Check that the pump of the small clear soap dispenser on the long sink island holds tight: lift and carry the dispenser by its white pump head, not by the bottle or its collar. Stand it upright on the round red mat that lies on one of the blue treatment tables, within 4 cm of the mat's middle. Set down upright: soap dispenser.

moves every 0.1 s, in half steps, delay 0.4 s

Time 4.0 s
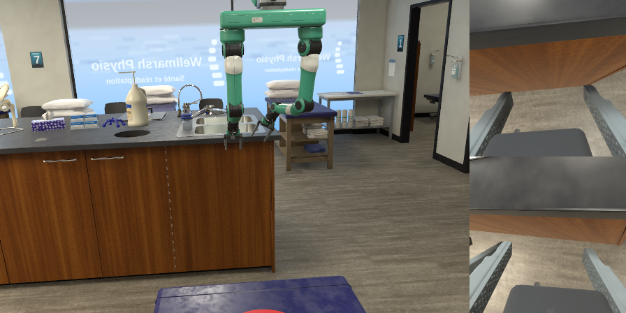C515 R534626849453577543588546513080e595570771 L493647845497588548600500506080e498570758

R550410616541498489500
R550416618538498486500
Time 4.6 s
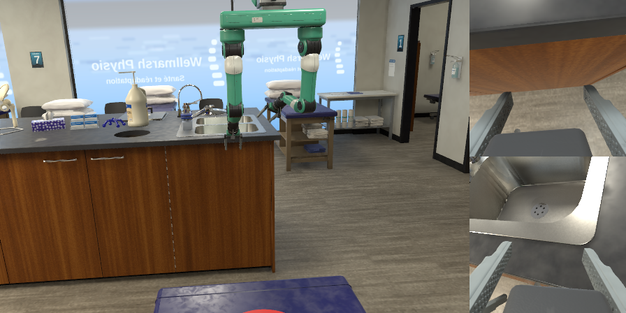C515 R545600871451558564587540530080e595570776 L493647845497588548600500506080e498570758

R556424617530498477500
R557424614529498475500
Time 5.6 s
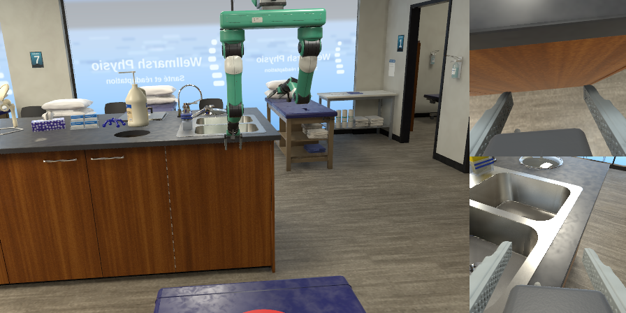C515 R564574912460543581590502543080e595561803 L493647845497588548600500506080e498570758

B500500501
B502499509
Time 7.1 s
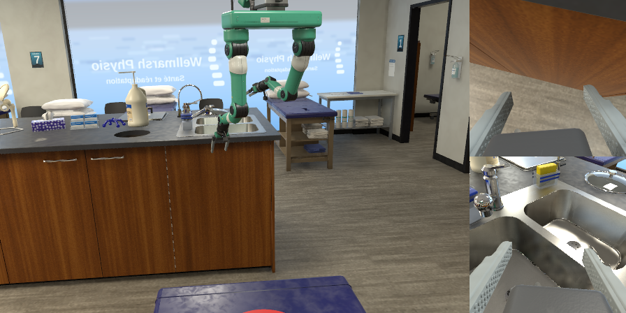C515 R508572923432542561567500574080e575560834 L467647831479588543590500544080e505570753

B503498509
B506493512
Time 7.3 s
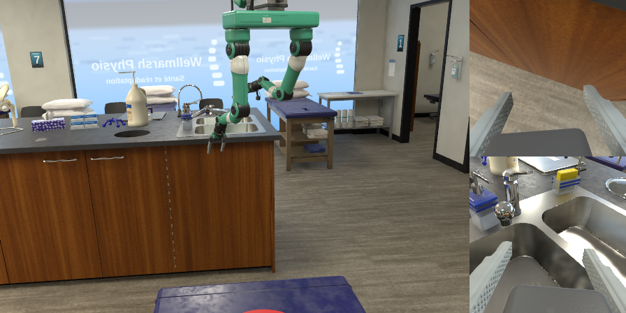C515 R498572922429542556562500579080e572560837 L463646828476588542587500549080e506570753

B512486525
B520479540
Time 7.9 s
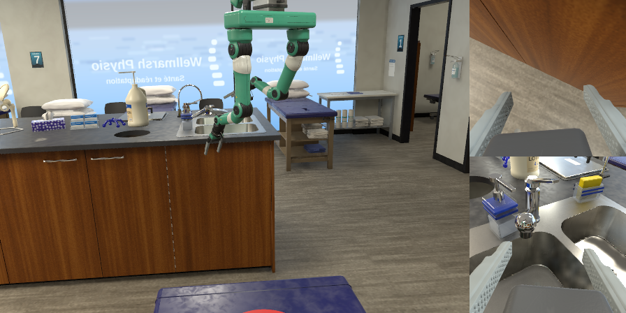C515 R482573922423542547552500585080e566560849 L459647825472588539580500559080e511570757

B538463574
B537465571
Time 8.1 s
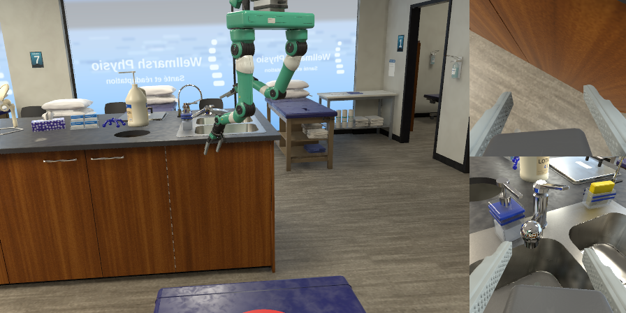C515 R473572925419542541545500589080e561560860 L457647826468588536575500566080e516570763

B533467564
B528472555
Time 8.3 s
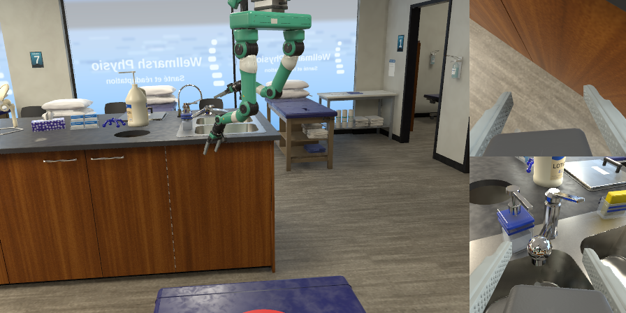C515 R460572927415542532535500594080e555560872 L456647827465588533568500573080e520570771

B522477545
B515484532
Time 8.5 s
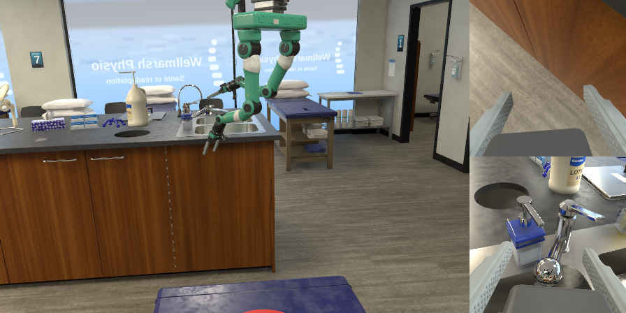C515 R447572928412542522524500597080e548560883 L453646828461588529559500581080e524570779

B508491517
hold
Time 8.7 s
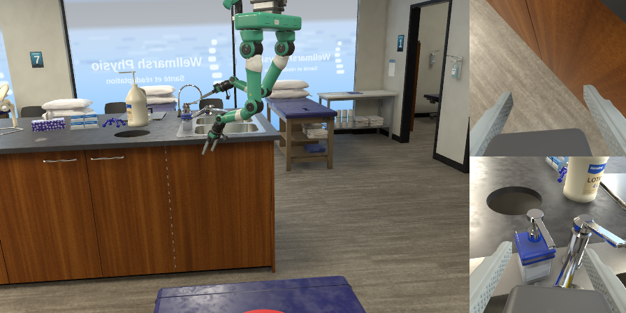C515 R436572928410542514515500599080e541560892 L452646829459588525551500586080e526570786

hold
hold
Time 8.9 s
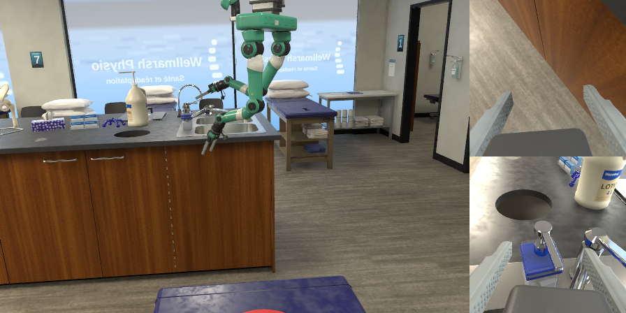C515 R428572926410542508509500600080e536560896 L450646829457588522546500589080e527570790

hold
hold
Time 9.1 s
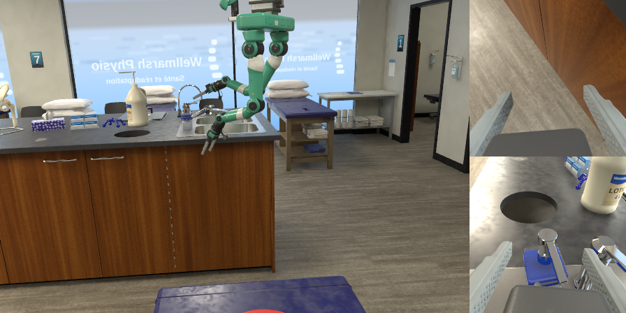C515 R426572926410542506507500600080e535560897 L450647829457588521544500590080e528570790

R480512504500500498500
R459526509501500494500
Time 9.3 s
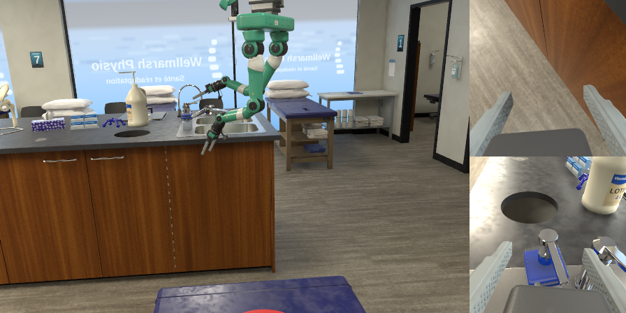C515 R426572926410542506507500600080e536560897 L450647828457588521544500590080e528570790

R434542514499498488500
R422550517499498484500
R425550514498498482500
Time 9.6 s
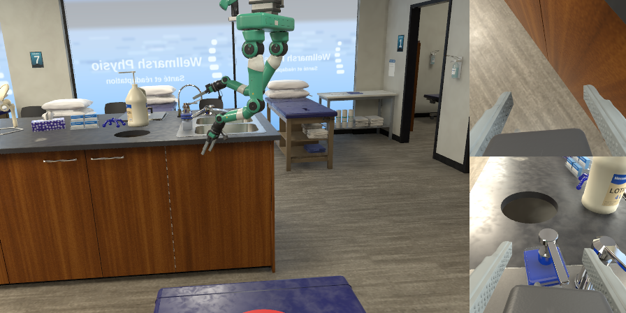C515 R426572926410542506507500600080e536560897 L450647828457588521544500590080e528570790

R437544510500498482500
R452536506501500484500
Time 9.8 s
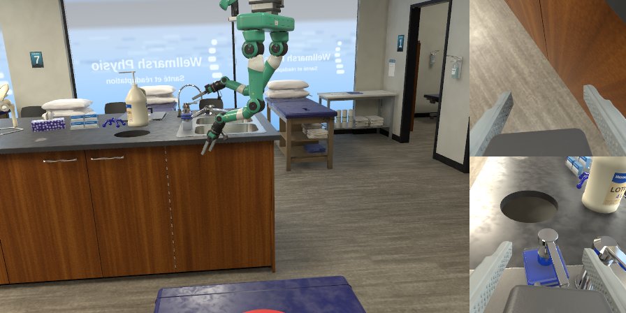C515 R422575927410544506507500600080e531557899 L450647828457588521544500590080e528570790

R466526503501500487500
R480516500500500492500
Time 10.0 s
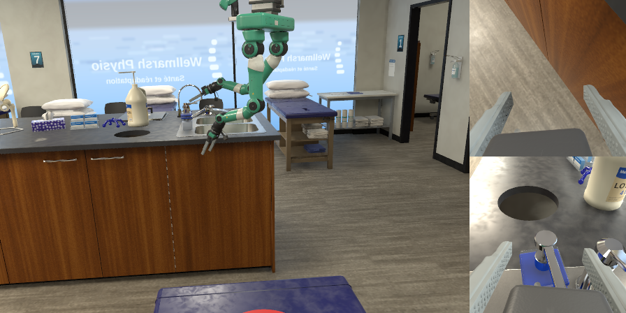C515 R418578928412547505506500600080e528555900 L450647828457588521544500590080e528570790

hold
hold
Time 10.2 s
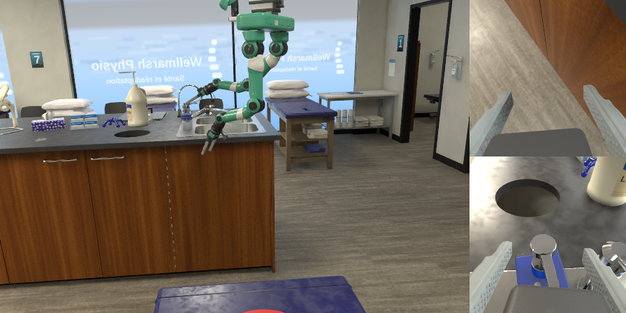C515 R412582929414551505506501600080e521549902 L450646828457588521544500590080e528570790

hold
hold
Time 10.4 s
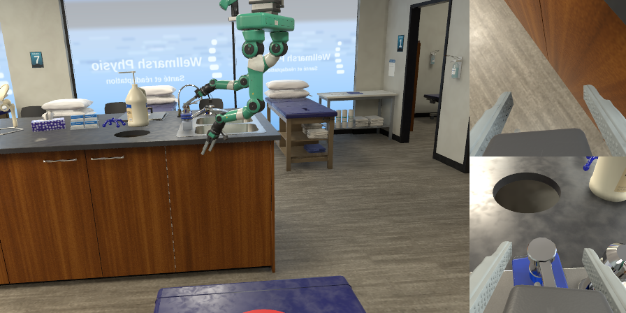C515 R408585929416555505506500600080e515543903 L450647828457588521544500590080e528570790

hold
R500500500500500500460
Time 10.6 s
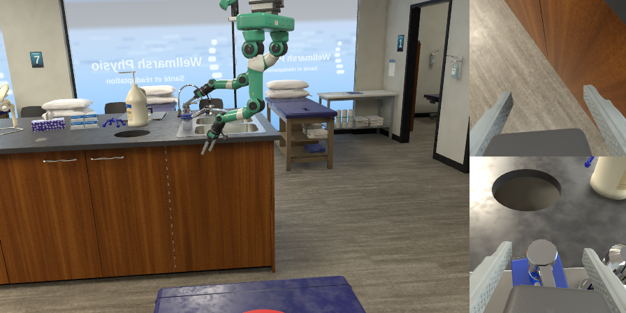C515 R408585929417555505506500600080e515542904 L450647828457588521544500590080e528570790

R500500500500500500460
R500500500500500500460
R500500500500500500460
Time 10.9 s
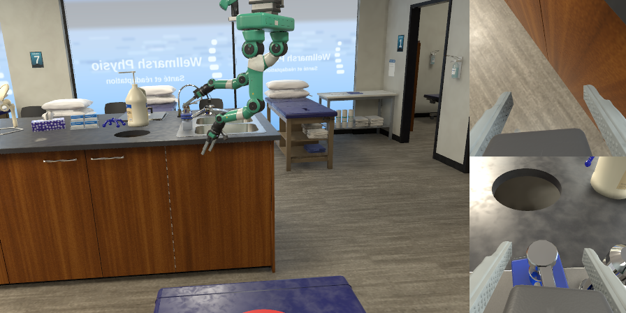C515 R407585929417556505506500600080e515542904 L450647828457588521544500590080e528570790

R500500500500500500460
R500500500500500500460
R500500502500500500468
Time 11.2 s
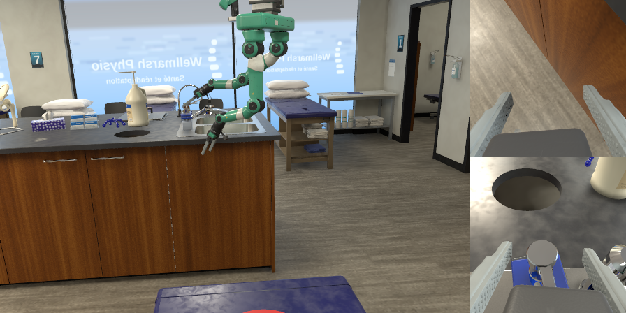C515 R407585929417556505506500600073e515542904 L450647828457588521544500590080e528570790

hold
R500494502
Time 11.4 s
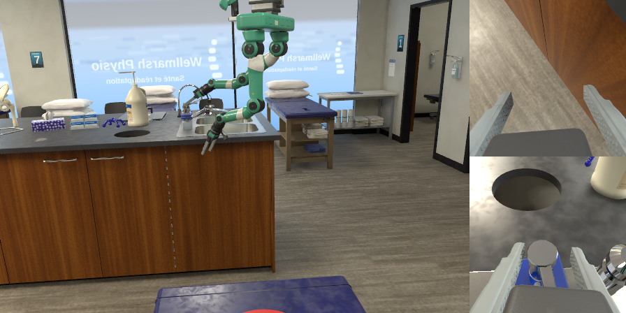C515 R407585929417556504505500600037e515542904 L450647828457588521544500590080e528570790

R500484500
R500466500
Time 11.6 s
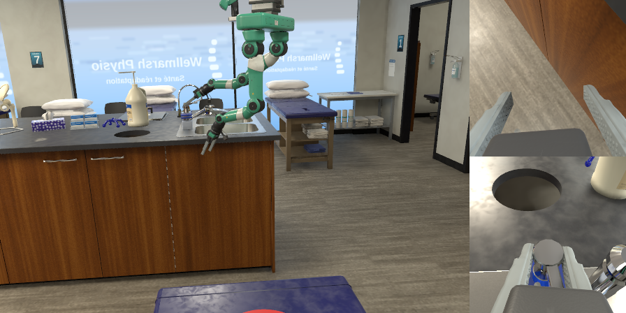C515 R407585929417556504505500600030e515542904 L450647828457588521544500590080e528570790

R498444500
R498434500
R498430500
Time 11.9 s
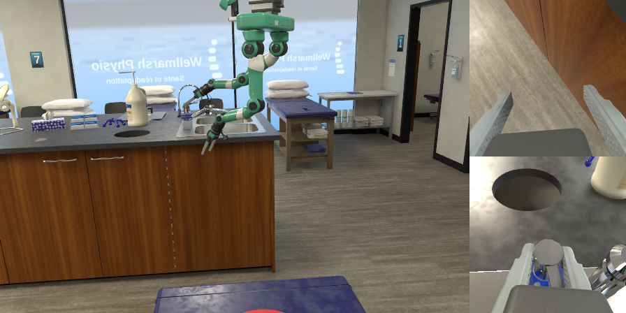C515 R408585929417556504505500600030e515542904 L450647828457588521544500590080e528570790

R498442500
R498462500
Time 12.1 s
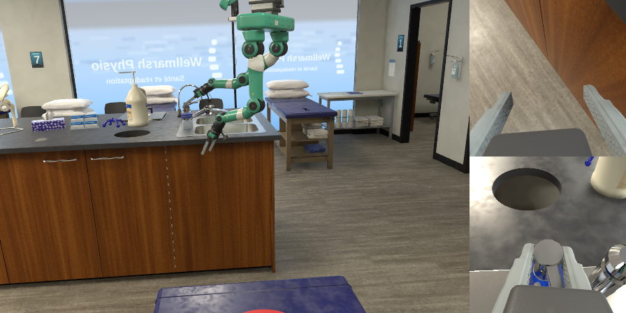C515 R408584929418556505506500600030e515542904 L450647828457588521544500590080e528570790

hold
hold
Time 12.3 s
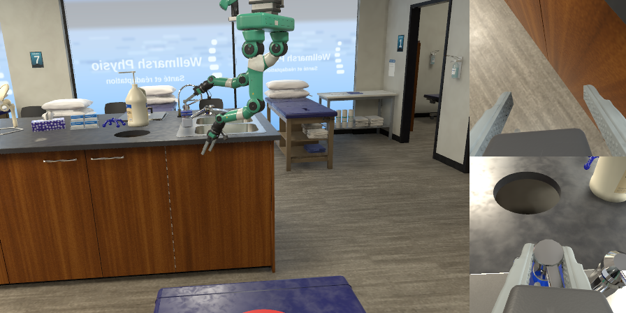C515 R408578929418556504506500600030e515542903 L450647828457588521544500590080e528570790

hold
hold
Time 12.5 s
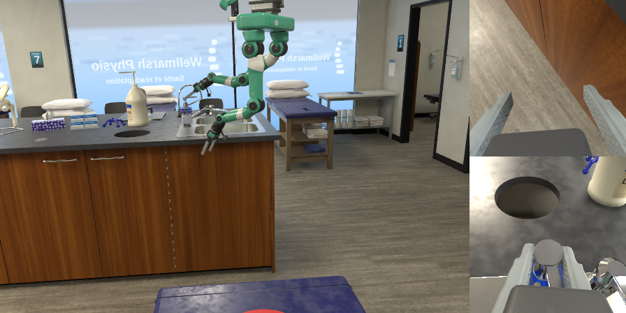C515 R408574929417556505506500600030e515542904 L450647828457588521544500590080e528570790

B499502502
B497508508
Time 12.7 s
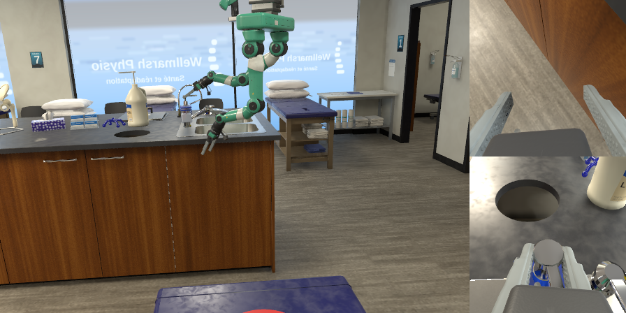C515 R407572929417556505506500600030e515542904 L450647828457588521544500590080e528570790

B494516518
B491524528
B488531537
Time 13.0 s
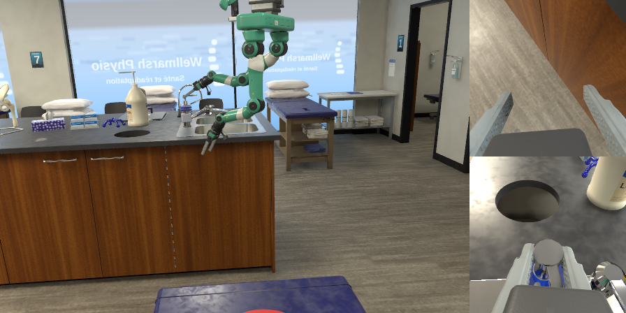C515 R407572929417556505505500600030e515542903 L450647828457588521544500590080e528570790

B485538546
B482545553
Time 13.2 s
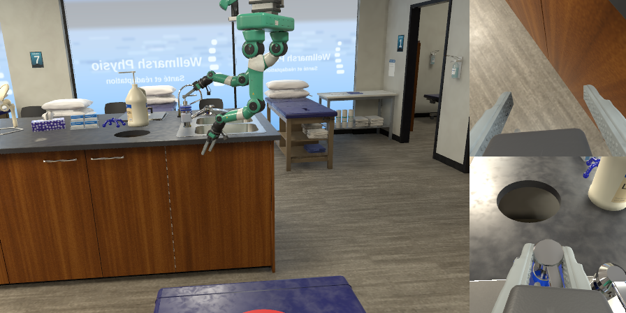C515 R407572927417556504505500600030e514542902 L450647827457588521543500590080e528570789

B479551560
B477556565
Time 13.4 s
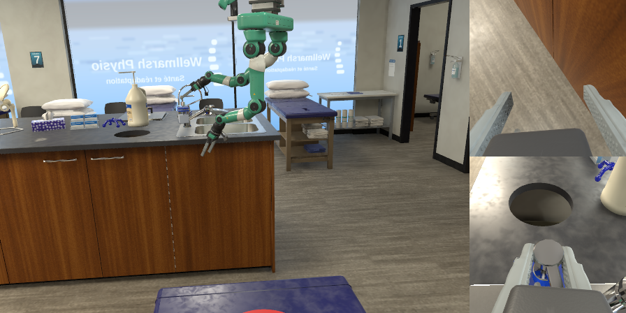C515 R402572916417556500501500600030e511542895 L450647817456588519540500592080e529570783

B475559570
B474562574
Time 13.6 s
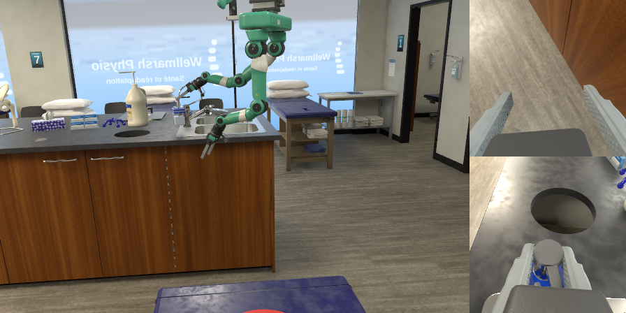C515 R395572892417556493492500600030e504542877 L451647798455588515532500595080e534570767

B472563577
B472564578
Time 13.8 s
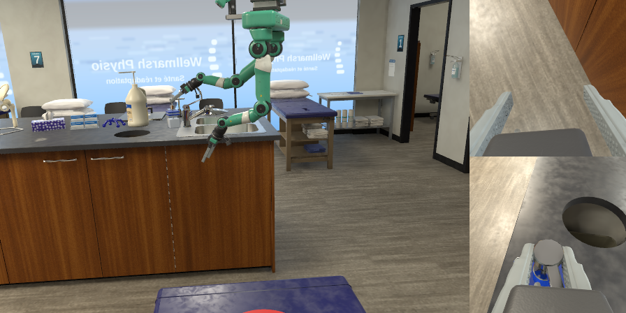C515 R391572872418556488485500599030e501542869 L453647782454588512525500597080e537570761

B472564577
B473564575
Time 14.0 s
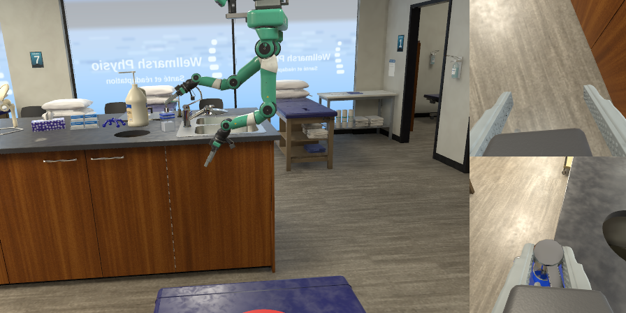C515 R387572842420556479475500597030e497542850 L458646759453588507515500599080e544570746

B474562573
B475558570
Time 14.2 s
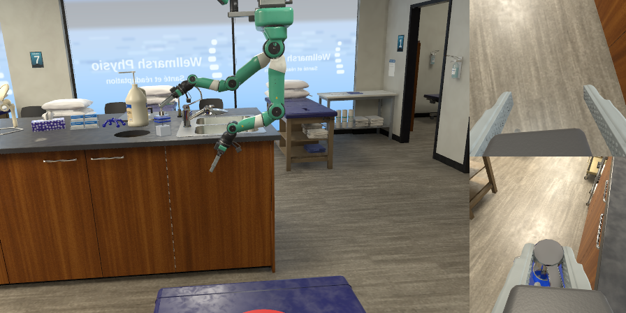C515 R387572800424556468461500592030e494542818 L469646728452588500500500600080e559570724

B477554565
B480549558
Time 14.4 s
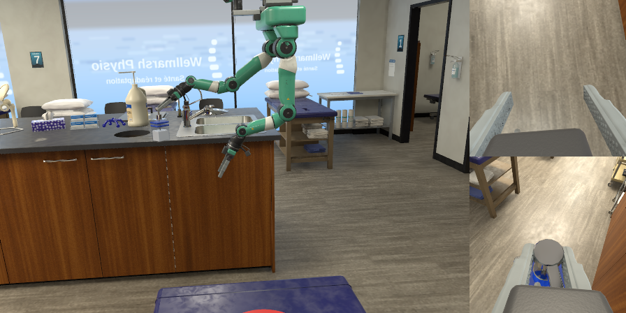C515 R390572774427556461453500588030e495542808 L478647710452588496492500600080e564570717

B483543551
B485537544
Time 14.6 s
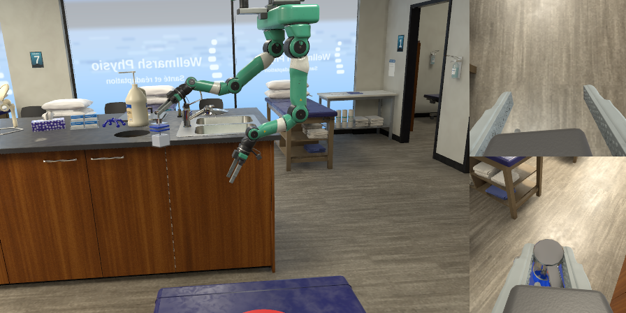C515 R399572735433556451442500581030e499542778 L495646683453588489478500598080e583570700

B488530536
B492522526
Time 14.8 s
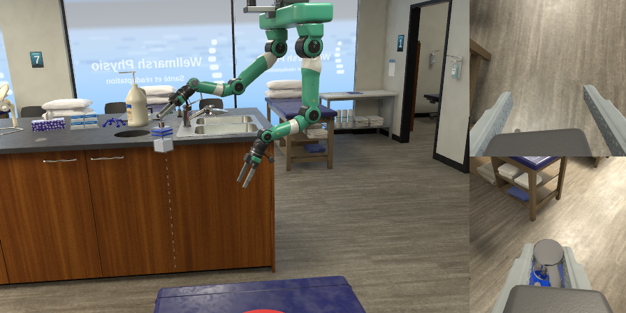C515 R406572715436556447436500577030e502542770 L506647671454588486471500596080e589570696

B495514517
hold
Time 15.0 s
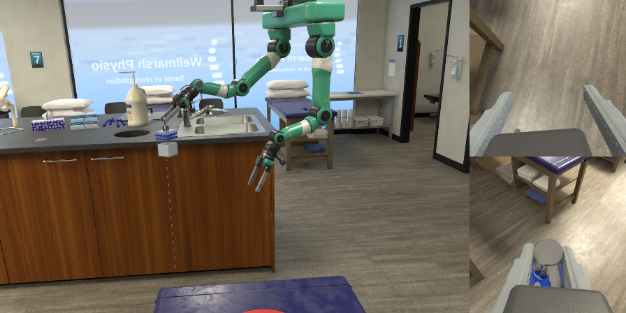C515 R417572689442556441429500570030e508542751 L521647655456588482462500592080e603570687

B503503506
B511505512
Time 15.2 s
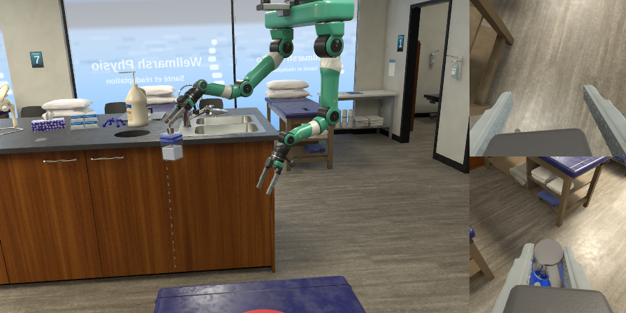C515 R425572676445556438425500566030e512542744 L530647647457588480457500590080e609570684

B519509522
B526513532
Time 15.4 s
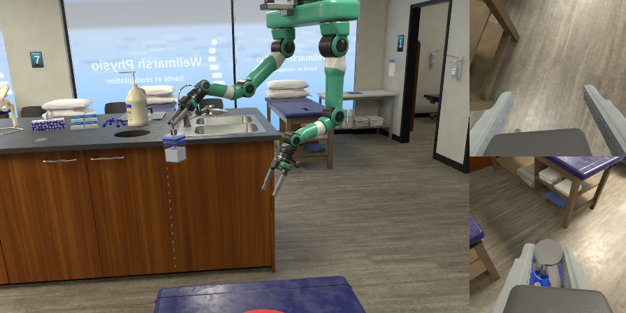C515 R427572672446556437424500565030e512542742 L533647645457588479456500590080e610570683

B533518541
B539522549
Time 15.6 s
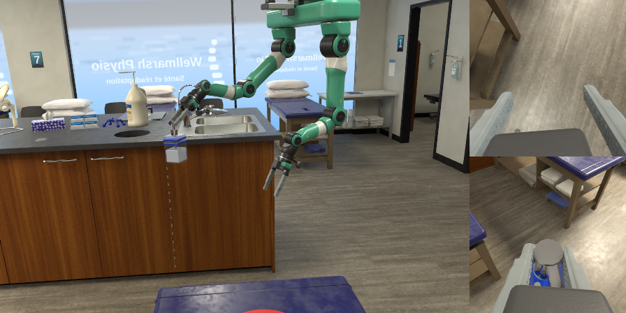C515 R427572671446556437424500565030e512542741 L533647644457588479455500589080e610570683

B545525556
B550528563
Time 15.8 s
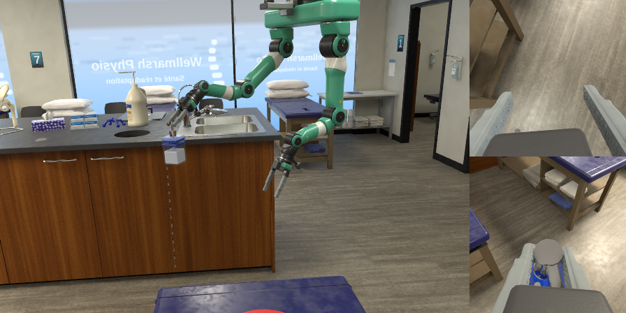C515 R426572663449556435422500562030e509542735 L533647639458588477452500588080e609570680

B554531568
B557533572
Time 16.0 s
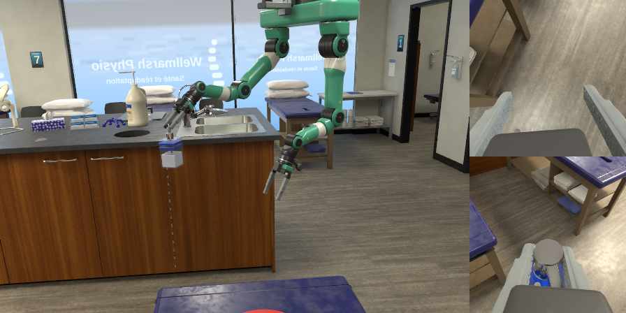C515 R426572647452556432418500557030e504542725 L534647630459588475447500585080e607570676

B559534575
B561535577
